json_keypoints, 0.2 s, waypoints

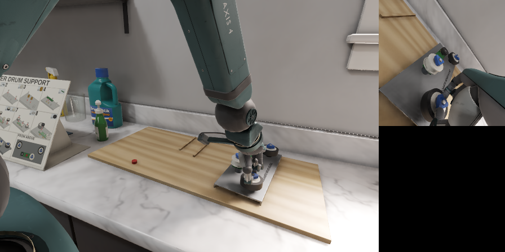R 552 -105 56, 2 -19 -98, 100 3 2, 10, tips 16 29 105, 18 63 107, 6 45 63. Base. Camera 83 -232 362, 76 55 -34, 59 -80 3
{"arm": {"points": [549.3, -82.4, 173.7, 536.7, -105.9, 55.7, 567.0, -105.0, 56.2], "thumb": [16.0, 29.0, 105.5], "index": [18.0, 63.4, 107.2], "middle": [6.2, 45.2, 63.0]}, "base": [0.0, 0.0, 0.000]}

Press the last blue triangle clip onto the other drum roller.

{"arm": {"points": [551.4, -84.2, 167.6, 542.6, -107.8, 49.9, 562.6, -107.2, 50.0], "thumb": [19.8, 49.0, 96.7], "index": [22.6, 42.3, 95.6], "middle": [6.2, 45.2, 63.6]}}
